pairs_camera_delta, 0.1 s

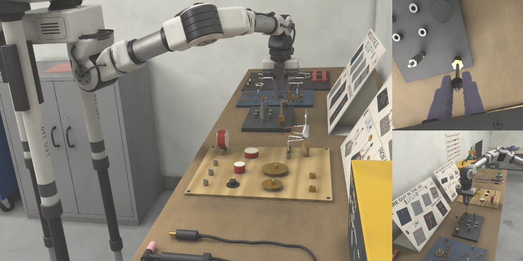R 273 -110 1442, 8 94 35, 96 3 -29, 15. Base. Camera 521, -8 -94 -34

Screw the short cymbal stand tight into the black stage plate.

position x=+1 y=+1 z=+1 rotation rx=+0.1 ry=-0.3 rz=-0.2 grip=+10 | base forward=+0 left=+0 turn_left=+0.0
